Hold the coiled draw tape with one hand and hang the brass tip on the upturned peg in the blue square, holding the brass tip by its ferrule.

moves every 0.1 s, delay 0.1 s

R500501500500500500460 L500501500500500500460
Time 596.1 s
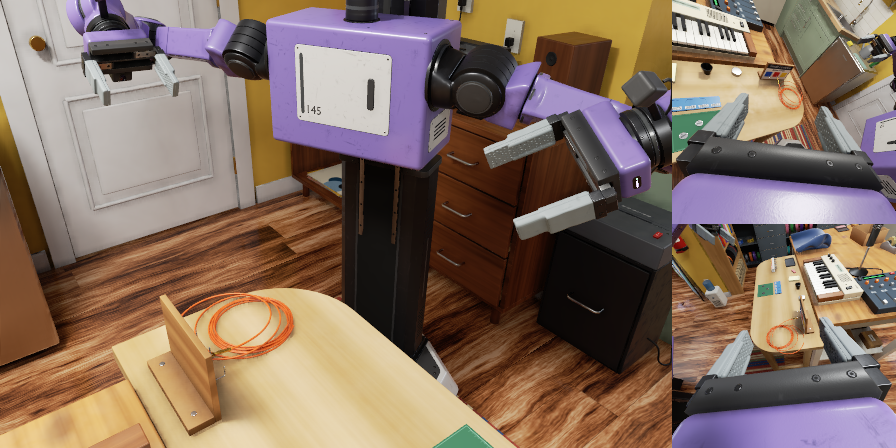C530 R425562456551541425419495442094e389568576 L544566382411544505488466593094e624579449

R501504498501501500460 L496504501500500499460
R502509494502503500460 L490508502499499498460e502496502
R504520487504507500460 L478517505498497497467e503493503
R507532480506512500500 L464526508497495495500e504490504
R511542474508516500500 L452534512497494493500e503488502
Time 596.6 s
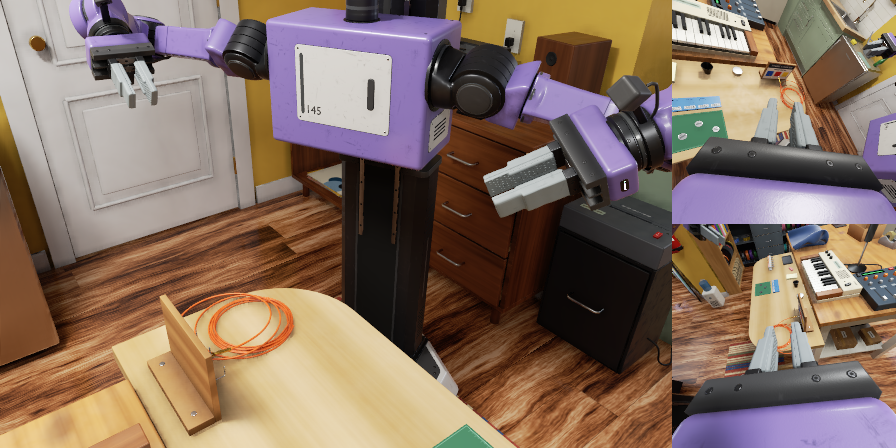C530 R426565454549543424417496445021e388567576 L540569383411546503486467593021e624578449

R514547472509518500500 L444538515497493491500e501486498
R516550471509519500500 L440539516496492491500
R518551472509520501500 L439539517496492491500
R519551474509520501500 L439538517496492491500
R521551475509520501500 L439537518496492491500
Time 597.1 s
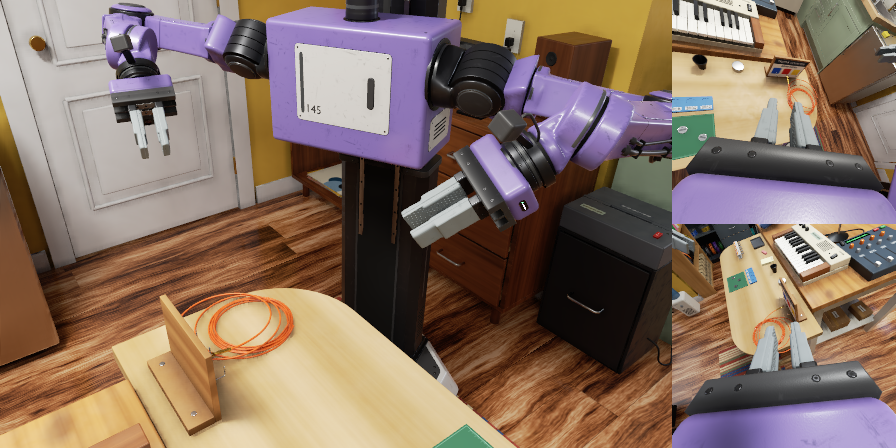C530 R431582443530553421406501466021e385559567 L519583388418556493473473593021e624572448

R521552476509520500500 L438537518496492491500
R522552477509520500500 L438538517495491491500e466446466
R522553478509520500500 L439539517495491491500
R522553479509520500500 L439539517495492491500
R522553480509520500500 L440540517496492492500
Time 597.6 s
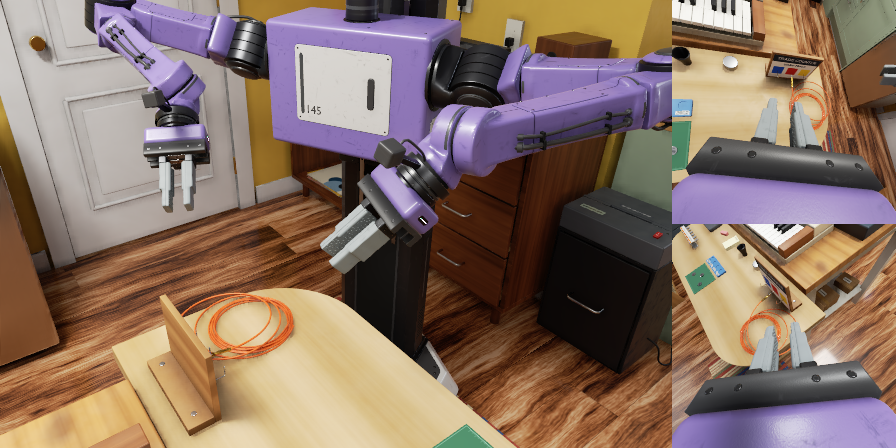C530 R438600435511563423401503489021e384547544 L498595393426565482461482590021e615554437

R521554482509520500500 L441542516496493492500
R520554483509520500500 L442545514496492492500
R518556485509520500500 L444548511496493492500
R515554487508519501500 L449549508496493492500
R511552489508517501500 L456549504496493493500
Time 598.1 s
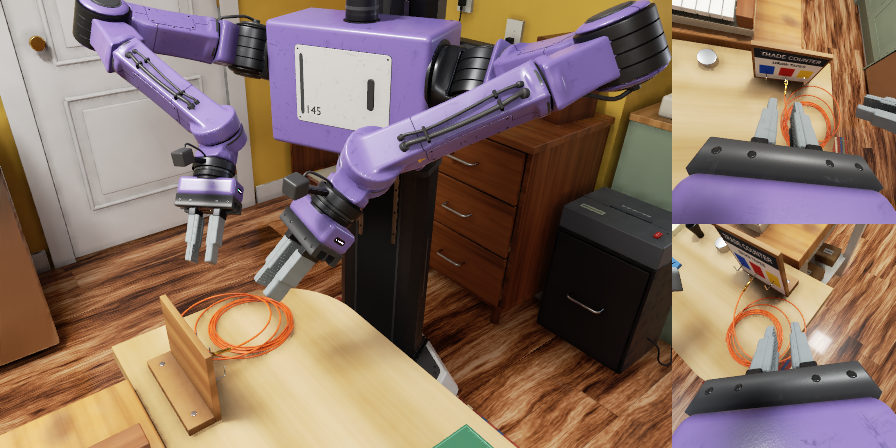C530 R446623428490573432402503518021e391547514 L473613399438573471450492586021e586538423

R507545491507514501500 L466544501496494494500
R504536494505511500500 L476538499497495496500
R501526496503507500500 L485528497498496497500
R500516498502504500500 L492518497
R500509499
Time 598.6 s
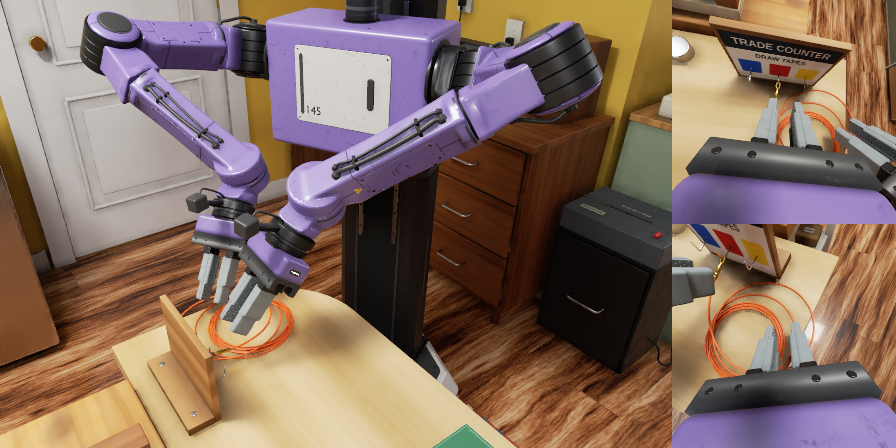C530 R448637424479578440406500534021e400553498 L462628399446576464444499583021e564543416

L499505499499500500500
hold
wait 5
R500502500 L500502500
hold
hold
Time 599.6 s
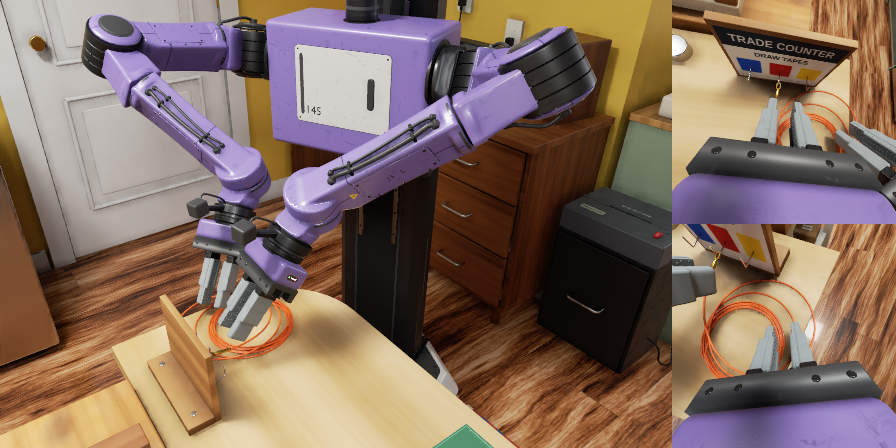C530 R448639424478578441406500535021e400554497 L461630398446576463444500583021e562545416

hold
hold
R500501498 L500502497
R501501496 L499504494
R502502494 L498507490500501500500
R503503493 L497510489
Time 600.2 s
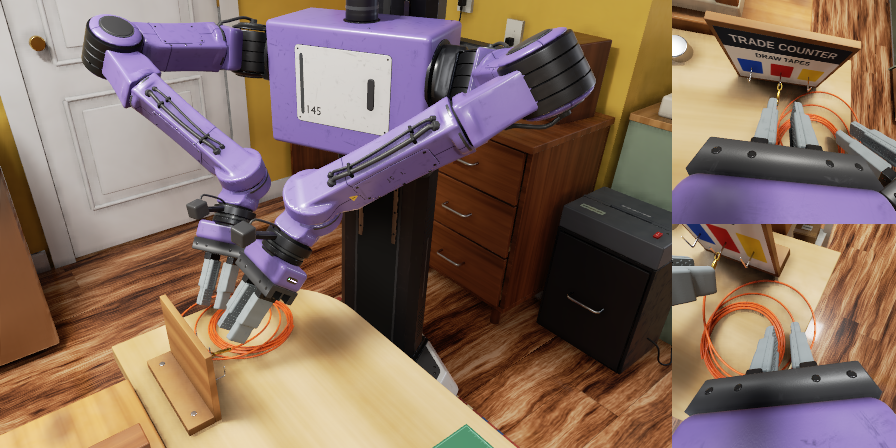C530 R449639424478578441406500535021e401555497 L461630397446576463444500583021e562545416

R503505494 L496512489
R502507496 L495513491
R501507498 L495511493
R500507499 L496510496
hold
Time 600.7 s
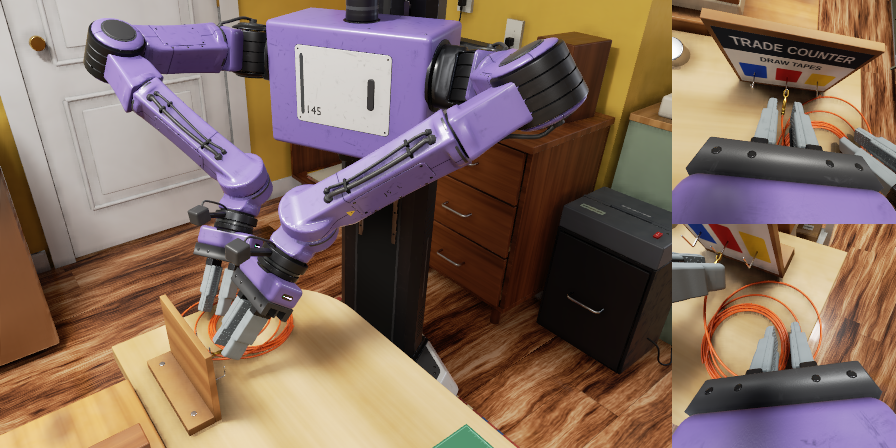C530 R449641422478578441406500535021e402556495 L460634394446576464445500583021e560548415

L499505499
hold
L500502500
hold
hold
R500501500500500500497
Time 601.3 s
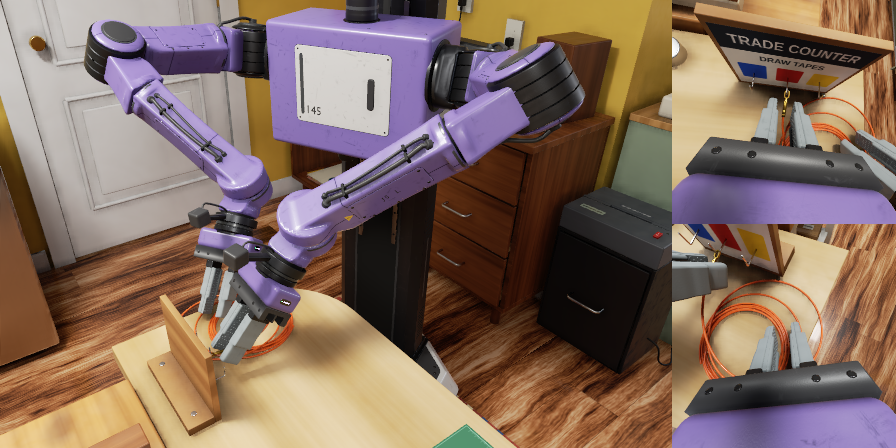C530 R449641422478578441406500535021e402556495 L459636393446576464445500583021e559549415

hold
R500501500500500500497
hold
R500501500500500500497
hold
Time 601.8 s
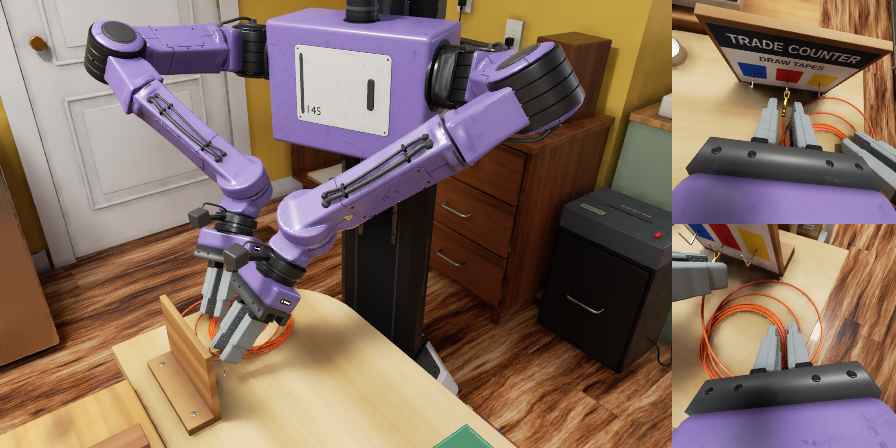C530 R449641422478578441406500535014e402556495 L459636393446576464445500583021e559549415

R500501500500500500497
hold
R500501500500500500497
hold
hold
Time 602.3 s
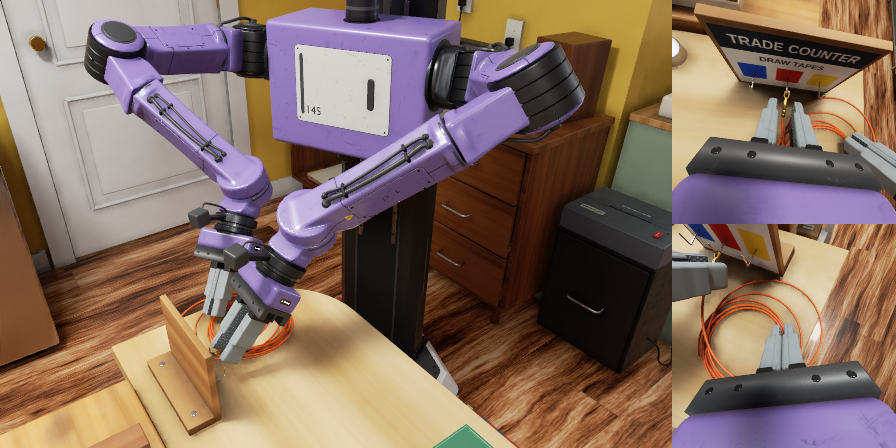C530 R449641422478578441406500535005e402556495 L459636393446576464445500583021e559549415

hold
hold
R500501501500500500507
hold
hold
R500501500500500500507
hold
hold
L500501500500500500479
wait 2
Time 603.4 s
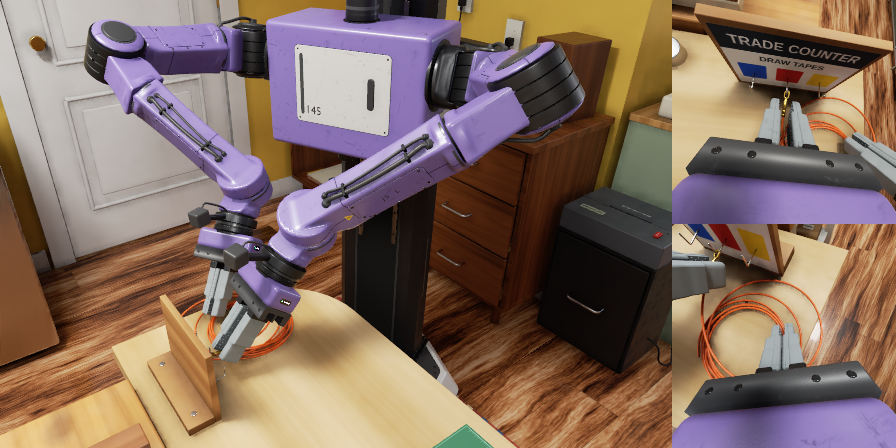C530 R449641422478578441406500535005e402556495 L459636393446576464445500583004e559549415

hold
L500500500
L500497500
L500494500
L500491500
L500489500
L500489499
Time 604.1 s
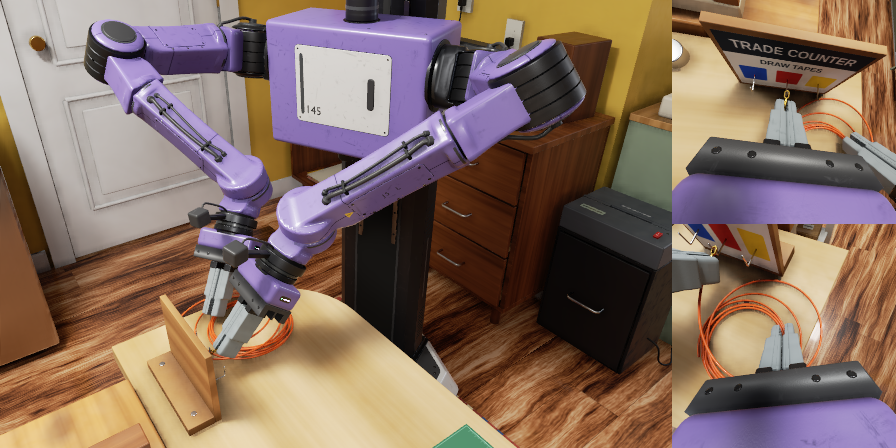C530 R449641422478578441406500535005e402556495 L459634393446576464445500583003e560548415

L503490496
L507493491
L511495485
L514499480
L515501479
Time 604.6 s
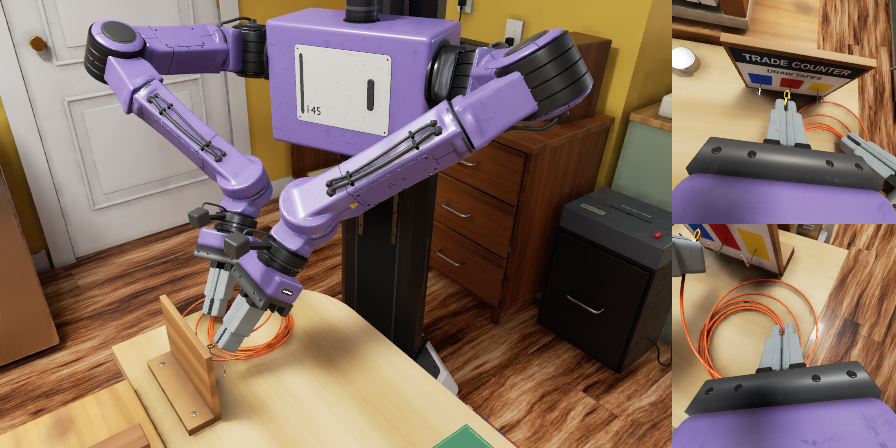C530 R449641422478578441406500534005e402556495 L461630391446576464445500583003e562545416

L514503481
L510504486
L506504491
L503504496
hold
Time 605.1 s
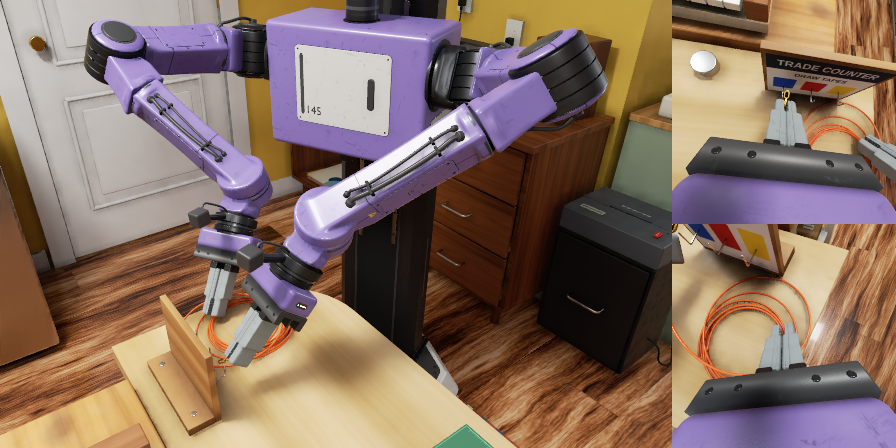C530 R449641422478578441406500535005e402556495 L466630384446576464445500583003e566545416

L501503500
hold
L500502500
hold
hold
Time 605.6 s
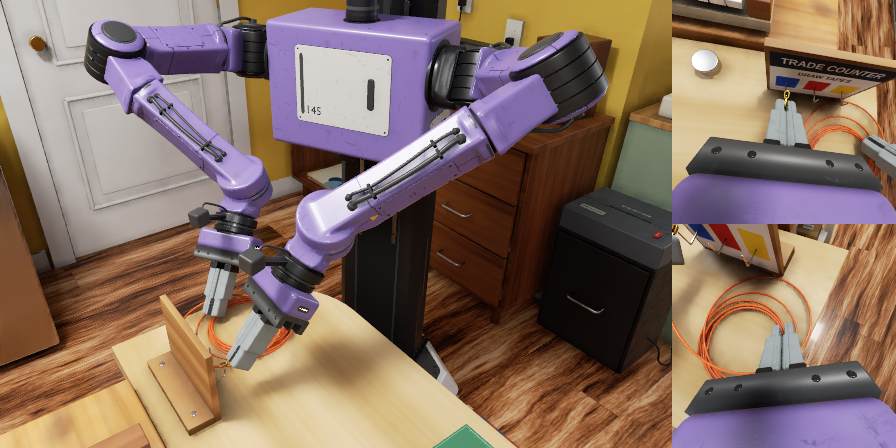C530 R449641422478578441406500535005e402556495 L466631384446576464444500583003e566546416

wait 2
L500502501
L500504501
L500506501
L500507501
L500507500
L500508500
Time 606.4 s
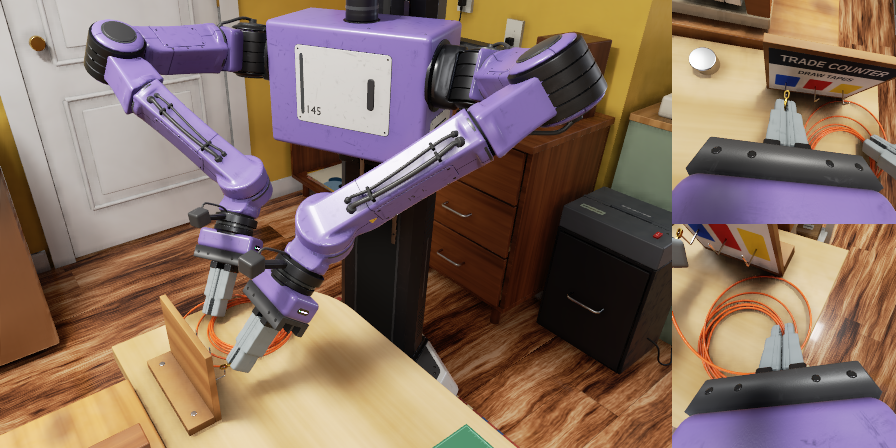C530 R449641422478578441406500535005e402556495 L466632384446576464445500583003e566547415

L500508500
L500508500
L500507500
hold
hold
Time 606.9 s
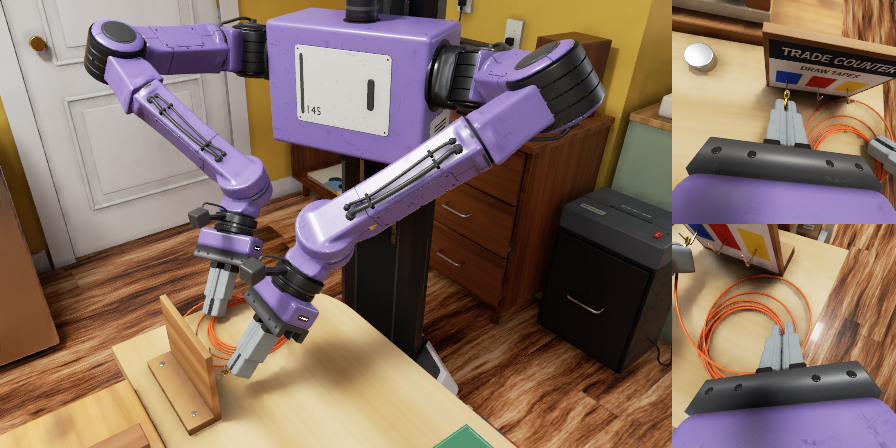C530 R449641422478578441406500535005e402556495 L466635384446576464444500583003e565548415

L500502500
hold
hold
L500501501500501500525
hold
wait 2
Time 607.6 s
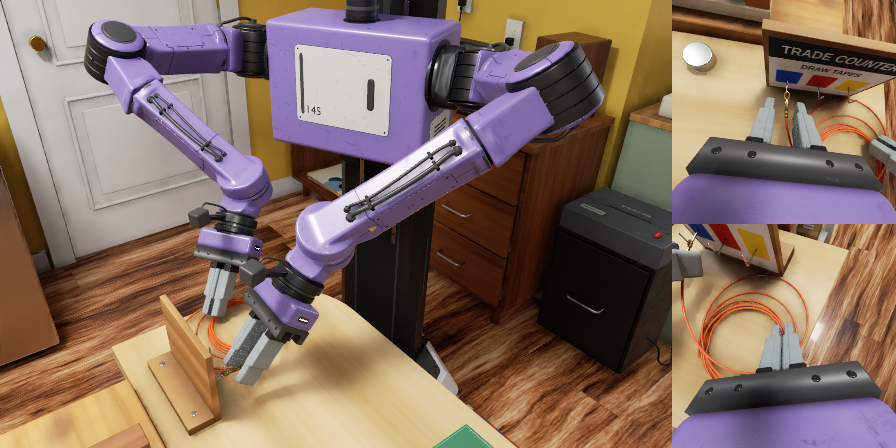C530 R449641422478578441406500535005e402556495 L466635384446576464445500584028e565549415

L501499500
L502494501
L505484503
L509472506
L513460508
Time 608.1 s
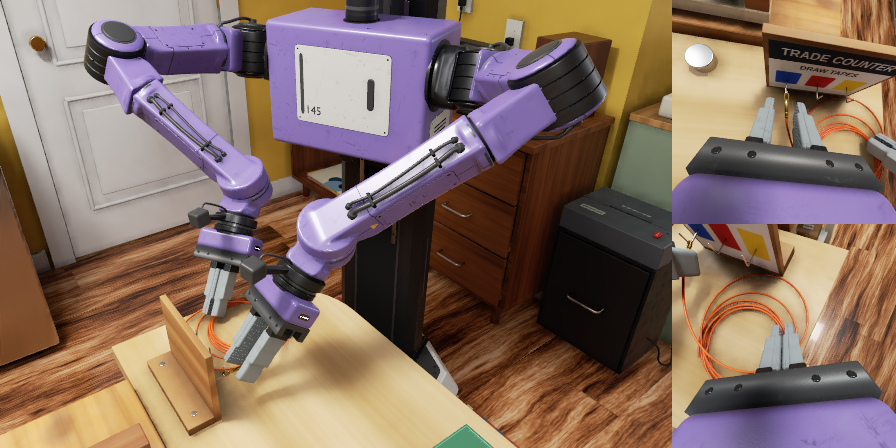C530 R449641422478578441406500535005e402556495 L466634384445576464445500584028e566547415

L516453511
L515455511
L513465510
L509478507
hold
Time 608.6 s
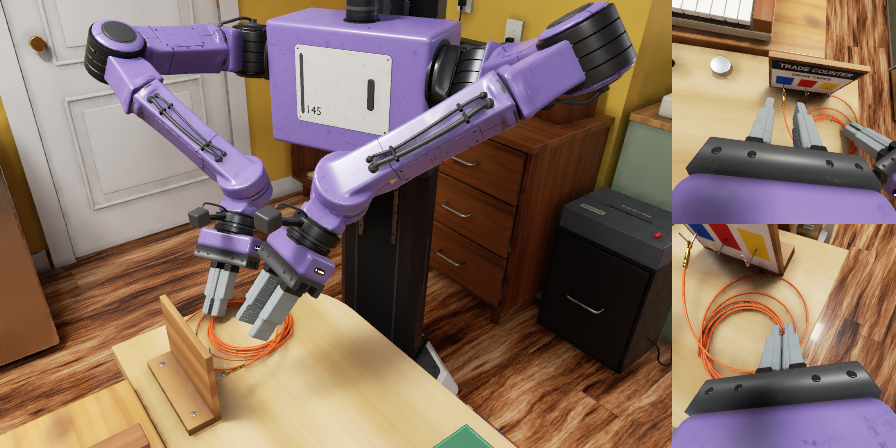C530 R449641422478578441406500534005e402556495 L472618388445576464445500584028e575538420

hold
hold
hold
R500501500499500500515
hold
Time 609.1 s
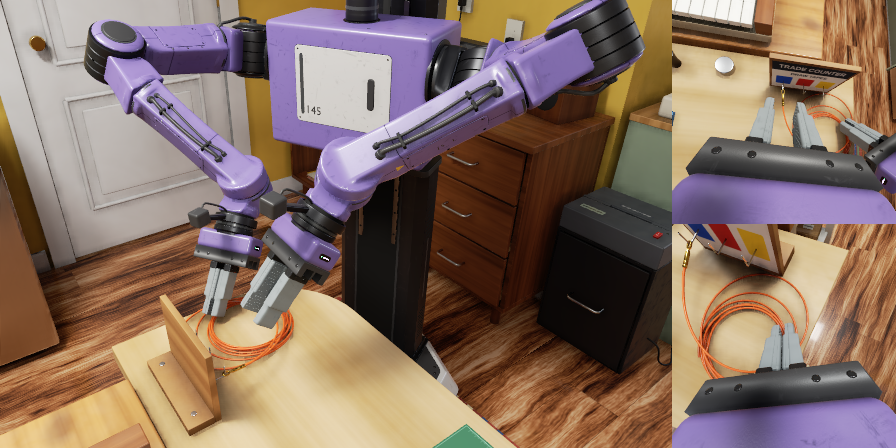C530 R449641422478578441406500535005e402556495 L473615389446576464445500584028e576536421

hold
R500501500500500500500
hold
R501495502
R501487503
R503472507
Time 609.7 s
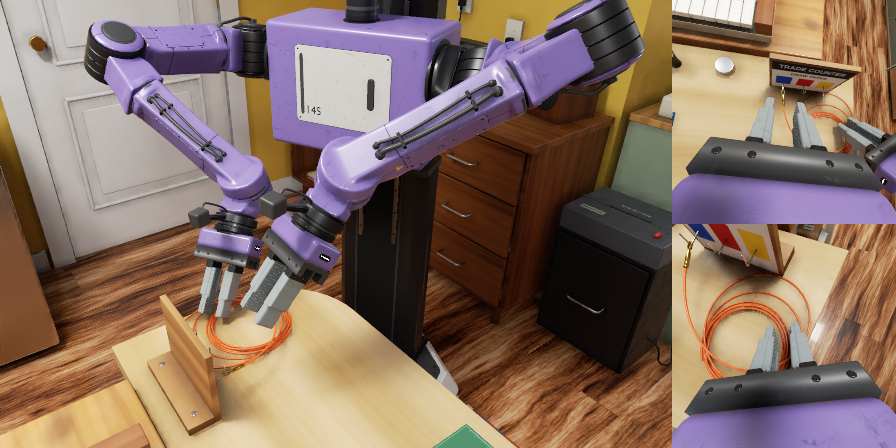C530 R449641422478578441406500535020e402556495 L473615389446576464445500584028e576536421

R504459511
R506448515
R507444518
R506452517
R505465513
